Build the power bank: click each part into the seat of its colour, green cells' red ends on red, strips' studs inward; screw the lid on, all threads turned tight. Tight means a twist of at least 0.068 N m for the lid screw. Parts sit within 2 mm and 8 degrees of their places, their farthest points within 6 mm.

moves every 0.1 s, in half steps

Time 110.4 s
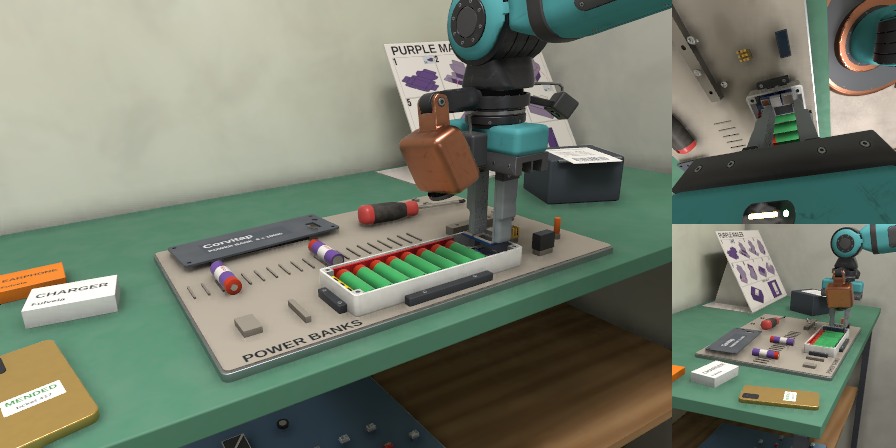C519 R543555393500600500548500412028

R502522498
R502518498
R502514498
R502510498
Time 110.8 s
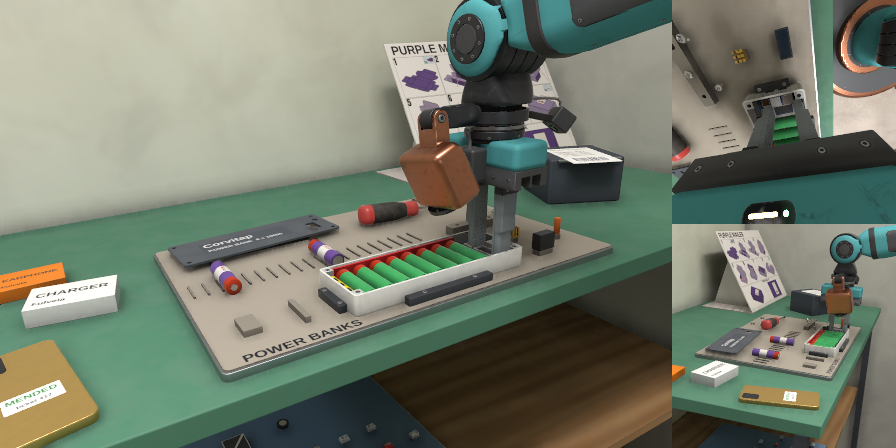C519 R543559392500600500548500412028

R502508498
R502510500
R500514500
R500516498
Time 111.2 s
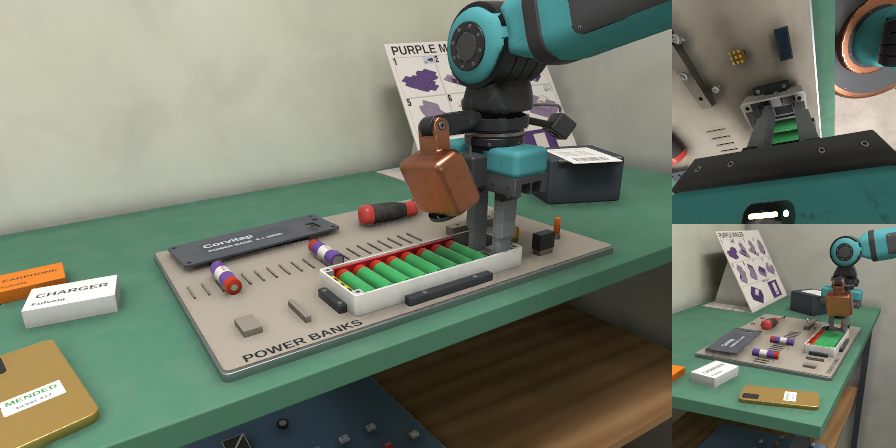C519 R543560392500600500548500412028

R500522498
hold
hold
hold
